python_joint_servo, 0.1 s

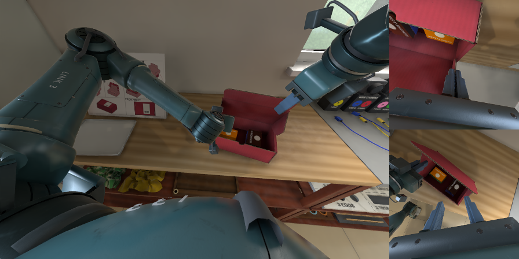R joints 111 38 -80 118 91 -90 30, 426 -92 270, 43 13 -89, 72 -65 25, 44. L joints 104 26 -116 126 -149 84 115, 493 76 124, 85 1 -52, -2 100 -2, 2. Torso joints 368. Base. Head 21 46. Camera 104 28 447, 65 25 -72, 35 -94 0
right.servo_j([1.934, 0.672, -1.400, 2.058, 1.594, -1.579, 0.520])
right.gripper.move(0.044)
left.servo_j([1.816, 0.459, -2.032, 2.196, -2.607, 1.459, 2.007])
left.gripper.move(0.002)
torso.move(0.368)
base.move(0.000, 0.000, 0.000)
head.move(0.360, 0.800)

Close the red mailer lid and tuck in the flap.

right.servo_j([1.943, 0.457, -1.400, 1.702, 1.709, -1.687, 0.022])
left.servo_j([1.815, 0.461, -2.031, 2.193, -2.604, 1.453, 2.006])
left.gripper.move(0.000)
